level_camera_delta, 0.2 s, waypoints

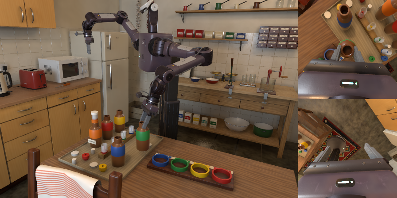R -495 151 1776, 0 100 0, -33 0 94, 110. L -20 448 1003, -35 93 -14, -36 0 93, 39. Base. Camera 646, 1 29 96, 100 -3 0

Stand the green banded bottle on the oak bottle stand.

R500500500500500500500 L523498492500471500490 B500500500
